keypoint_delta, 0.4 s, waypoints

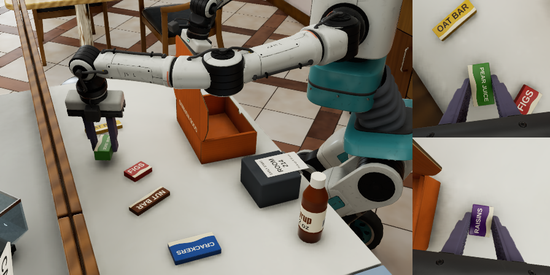R -58 726 1385, -20 98 -8, -38 0 93, 40. L -254 726 1073, 2 98 21, 100 -1 -6, 39. Base. Camera 770, 0 55 84, 100 0 0

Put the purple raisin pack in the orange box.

R606454598499501504503501496 L576453542495500499504500499 B500500500
